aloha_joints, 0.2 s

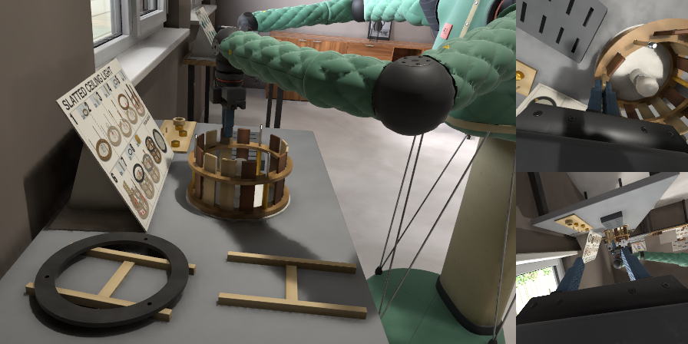R joints 53 81 -63 94 -29 66 90, 702 -524 973, 15 89 -42, -99 17 1, 66. L joints 76 41 -83 105 79 -90 81, 759 144 887, -1 0 -100, -32 95 0, 4. Torso joints 660. Camera 791 1214 1259, -10 -91 -41, -99 8 8
[1.322, 0.724, -1.453, 1.825, 1.377, -1.568, 1.414, 0.04, 0.928, 1.418, -1.105, 1.639, -0.514, 1.160, 1.578, 0.60, 0.660]

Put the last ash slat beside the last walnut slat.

[1.318, 0.724, -1.454, 1.825, 1.373, -1.565, 1.415, 0.00, 0.928, 1.417, -1.105, 1.638, -0.514, 1.160, 1.578, 0.60, 0.660]
